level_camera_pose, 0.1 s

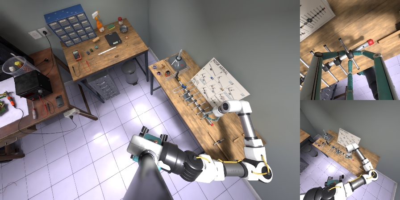R 501 940 215, -2 100 2, -53 0 -85, 30, tips 0 -22 198, 16 10 199, -20 12 199. Base. Camera 1034, -1 93 36, 100 1 0
R625735304498600502447500415030t500500500i500500500m500500500 B500500500

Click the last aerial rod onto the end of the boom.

R625734303498600501447500415034t500499501i504503500m499500501
